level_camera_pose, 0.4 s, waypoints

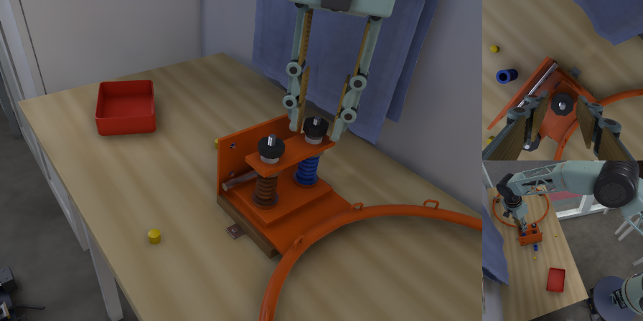R 129 302 493, 0 100 0, 93 0 -36, 47. Camera 465, 3 62 78, 100 -5 0
R532575373500600500593500464047

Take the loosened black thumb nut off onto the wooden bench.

R532575373500600500553500415047
